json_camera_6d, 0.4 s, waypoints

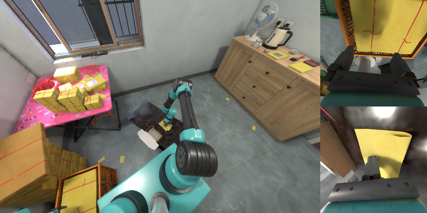R 56 206 1158, -34 81 48, 58 -22 78, 0. L -579 657 616, 0 59 81, -24 -78 57, 94. Camera 1492, 0 -59 -81
{"right": {"position": [0.056, 0.206, 1.158], "rotation": [-0.738, -0.544, 0.399, 0.583, -0.216, 0.783], "gripper": 0.000}, "left": {"position": [-0.579, 0.657, 0.616], "rotation": [-0.970, 0.196, -0.144, -0.243, -0.783, 0.573], "gripper": 0.094}}

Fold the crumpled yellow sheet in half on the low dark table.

{"right": {"position": [0.097, 0.175, 1.183], "rotation": [-0.738, -0.544, 0.400, 0.586, -0.220, 0.780], "gripper": 0.000}, "left": {"position": [-0.579, 0.657, 0.616], "rotation": [-0.970, 0.196, -0.144, -0.243, -0.783, 0.573], "gripper": 0.094}}
